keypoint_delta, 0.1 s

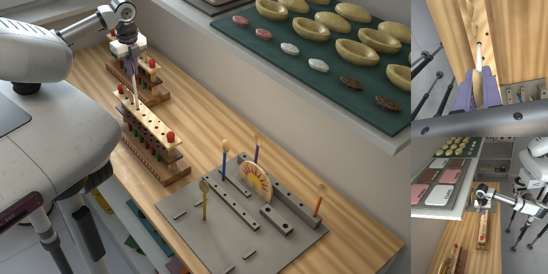R -245 749 1111, 0 100 -1, 79 0 62, 9. Base. Camera 1101, 0 69 72, 100 0 0

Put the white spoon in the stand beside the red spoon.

R500505499507501506493501495 B500500500
